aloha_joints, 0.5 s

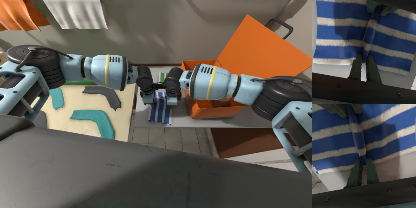R joints 106 11 -102 82 81 -77 -21, 505 -19 795, 1 -3 -100, 100 7 1, 11. L joints 111 26 -109 94 86 -60 -17, 500 82 795, 2 -16 -99, -100 -6 -1, 11. Torso joints 414. Base. Head 9 57. Camera 177 11 1307, 53 9 -84, 16 -99 0
[1.940, 0.460, -1.902, 1.649, 1.506, -1.052, -0.305, 0.10, 1.849, 0.195, -1.772, 1.430, 1.413, -1.341, -0.362, 0.10, 0.414, 0.000, 0.000, 0.000, 0.162, 1.001]

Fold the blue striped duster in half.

[1.934, 0.456, -1.904, 1.638, 1.509, -1.054, -0.312, 0.04, 1.845, 0.191, -1.774, 1.419, 1.416, -1.344, -0.369, 0.04, 0.414, 0.000, 0.000, 0.000, 0.161, 1.000]
